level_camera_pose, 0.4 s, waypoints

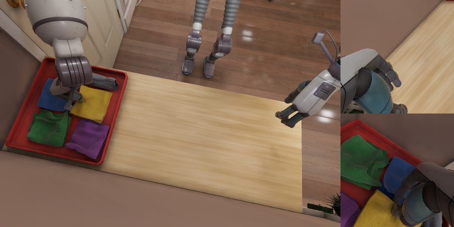R -351 727 277, 12 99 -2, -96 12 25, 0, tips 24 54 151, 29 76 153, 5 67 154. L 409 588 204, 3 100 6, 50 -7 86, 40, tips 21 -28 153, 30 -88 154, 6 -88 154. Base. Camera 765, 3 96 29, 100 -3 0
R412682319512599498404512525000t500500500i500500500m500500500 L602647301503600506550493586040t500500500i500500500m500500500 B500500500

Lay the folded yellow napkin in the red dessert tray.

R412683319510599498404511524001t502522490i500485495m502492496 Li500499500
